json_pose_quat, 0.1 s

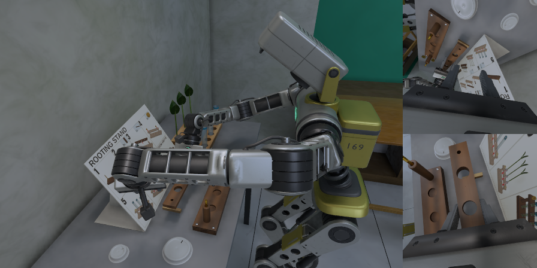R 475 147 78, 1 58 -81, 100 -2 1, 46. L 479 400 244, 22 -53 -82, 92 38 0, 48. Base. Camera 171 854 722, 27 -81 -52, -96 -29 -4
{"right": {"position": [0.475, 0.147, 0.078], "rotation": [0.212, -0.679, -0.668, -0.219], "gripper": 0.046}, "left": {"position": [0.479, 0.400, 0.244], "rotation": [0.252, 0.530, 0.792, -0.167], "gripper": 0.048}, "base": [0.000, 0.000, 0.000]}

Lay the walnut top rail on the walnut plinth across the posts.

{"right": {"position": [0.435, 0.146, 0.103], "rotation": [0.213, -0.679, -0.668, -0.218], "gripper": 0.035}}
